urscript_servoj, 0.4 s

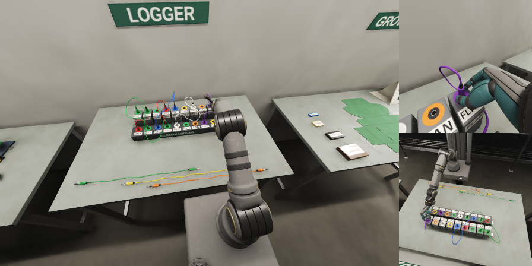R joints -5 50 -14 76 28 -1 44, 727 -45 965, 58 40 -71, 57 -82 0, 6, tips 14 27 104, 13 55 106, 6 37 53. Torso joints 577. Base. Camera 16 147 1544, 63 -10 -77, -16 -99 0
servoj([-0.0836, 0.8750, -0.2452, 1.3341, 0.4915, -0.0118, 0.7640])
rq_move(235)
set_thumb([0.014, 0.027, 0.104])
set_index([0.013, 0.055, 0.106])
set_middle([0.006, 0.037, 0.053])
set_torso([0.577])
set_base([0.000, 0.000, 0.0000])

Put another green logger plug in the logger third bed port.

servoj([-0.0600, 0.8403, -0.2202, 1.3704, 0.4772, -0.0193, 0.7514])
rq_move(212)
set_thumb([0.013, 0.022, 0.104])
set_index([0.012, 0.057, 0.105])
set_middle([0.006, 0.036, 0.061])
